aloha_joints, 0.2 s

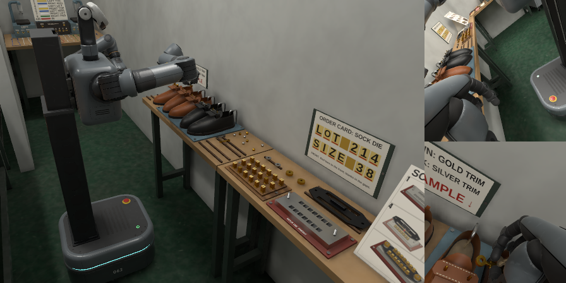R joints 96 29 -82 100 61 -82 102, 567 130 909, -1 9 -100, 99 -10 -2, 1, tips 17 33 108, 25 55 109, 6 45 65, -13 42 58. L joints -43 55 62 129 120 -104 -67, 250 441 875, 2 0 -100, -21 98 0, 45, tips 17 -4 124, 27 -88 125, 6 -44 75, -13 -40 66. Torso joints 508. Base. Camera -140 -1425 1485, 42 77 -48, 88 -47 3
[-0.759, 0.955, 1.077, 2.255, 2.096, -1.815, -1.165, 0.47, 0.017, -0.004, 0.124, 0.027, -0.088, 0.125, 0.006, -0.044, 0.075, -0.013, -0.040, 0.066, 1.676, 0.506, -1.424, 1.738, 1.072, -1.425, 1.781, 0.01, 0.017, 0.033, 0.108, 0.025, 0.055, 0.109, 0.006, 0.045, 0.065, -0.013, 0.042, 0.058, 0.508, 0.000, 0.000, 0.000]

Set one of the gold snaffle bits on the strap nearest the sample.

[-0.759, 0.954, 1.077, 2.256, 2.096, -1.815, -1.164, 0.47, 0.017, -0.004, 0.124, 0.027, -0.088, 0.125, 0.006, -0.044, 0.074, -0.013, -0.040, 0.067, 1.669, 0.465, -1.439, 1.708, 1.054, -1.436, 1.822, 0.00, 0.018, 0.038, 0.106, 0.025, 0.051, 0.107, 0.006, 0.045, 0.065, -0.013, 0.041, 0.059, 0.508, 0.000, 0.000, -0.001]
